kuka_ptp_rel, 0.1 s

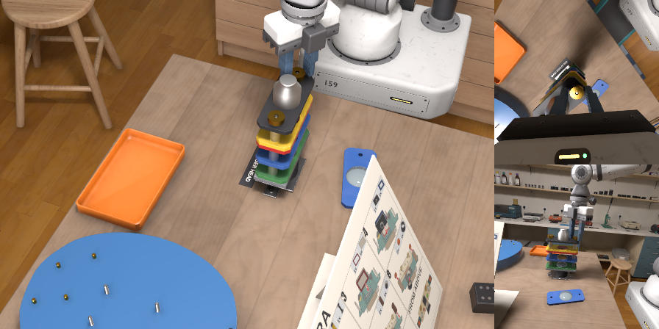R joints 7 6 103 0 73 124, 457 -51 196, 0 0 -100, -75 66 0, 33. Torso joints 400. Camera 1325 142 1011, -61 -19 -76, -32 95 2

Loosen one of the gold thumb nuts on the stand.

PTP_REL {A1 -0.01, A2 -0.03, A3 0.04, A4 -0.01, A5 -0.01, A6 6.20}
GRIP(0.1)
